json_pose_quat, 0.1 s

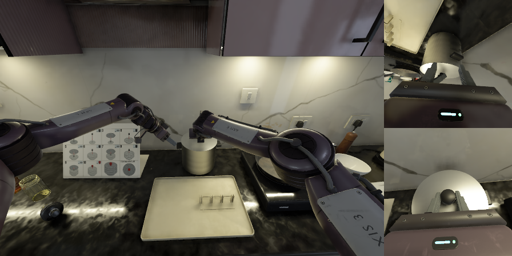R 784 40 1058, 74 10 -67, 14 -99 0, 35. L 697 176 1083, 39 -45 -80, 76 65 0, 54. Base. Head 6 30. Camera 142 11 1481, 86 9 -50, 11 -99 0
{"right": {"position": [0.784, 0.040, 1.058], "rotation": [0.028, -0.911, -0.062, -0.408], "gripper": 0.035}, "left": {"position": [0.697, 0.176, 1.083], "rotation": [0.284, 0.396, 0.863, -0.131], "gripper": 0.054}, "base": [0.000, 0.000, 0.000], "head": [0.107, 0.521]}

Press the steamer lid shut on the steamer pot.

{"right": {"position": [0.784, 0.039, 1.054], "rotation": [0.024, -0.918, -0.068, -0.391], "gripper": 0.060}, "left": {"position": [0.700, 0.176, 1.081], "rotation": [0.283, 0.396, 0.863, -0.132]}, "base": [0.000, 0.000, 0.001]}
